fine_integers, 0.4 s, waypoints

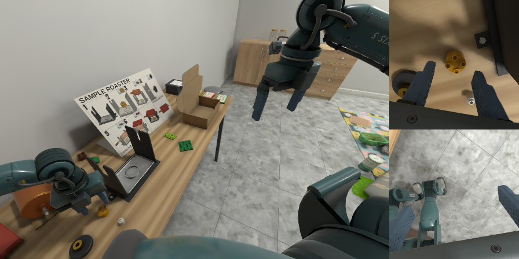R 338 -352 332, 0 0 -100, 0 -100 0, 110. L 411 184 63, 0 0 -100, 22 -98 0, 49. Base. Camera 108 -31 549, 71 -28 -65, -37 -93 0
33848,-35224,33172,-31385,6,-42,11000,41120,18426,6309,-31205,-3402,33,4863,0,0,0

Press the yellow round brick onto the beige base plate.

33845,-35220,33175,-31385,6,-43,11000,40808,17998,1935,-31160,-3473,-58,4863,-7,-6,-2
